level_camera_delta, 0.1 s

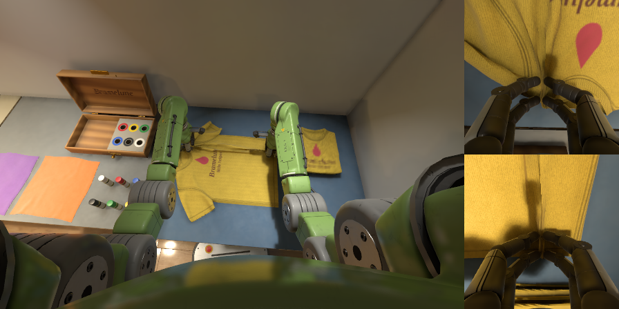R 170 768 409, 0 100 0, 7 0 100, 4, tips 18 -11 144, 18 10 144, -18 10 144, -18 -9 144. L -196 768 436, 0 100 0, -8 0 -100, 4, tips 19 10 145, 18 -10 144, -18 -9 145, -18 9 144. Base. Head -6 63. Camera 782, 0 89 45, 100 0 0

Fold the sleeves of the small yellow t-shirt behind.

R500504500500500500516t500492502i500509502m500509502r500490502 L499505499499500500516t500509502i500491502m500490502r500510502 B500500500
